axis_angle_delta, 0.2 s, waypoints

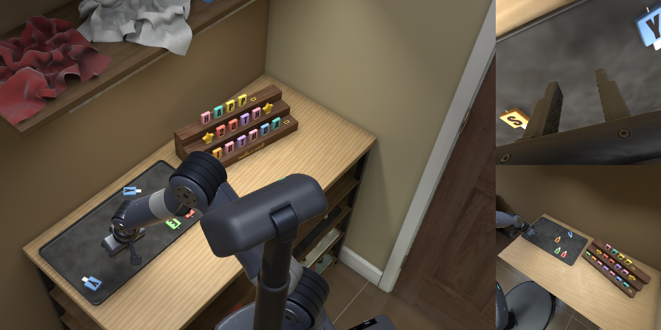R 490 317 73, 26 15 -95, -33 94 6, 37. Base. Camera -463 421 1461, 59 -31 -74, -42 -91 4

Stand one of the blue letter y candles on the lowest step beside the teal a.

position: -2.0 5.1 -0.8; rotation: -0.16 -0.27 0.95 12.1
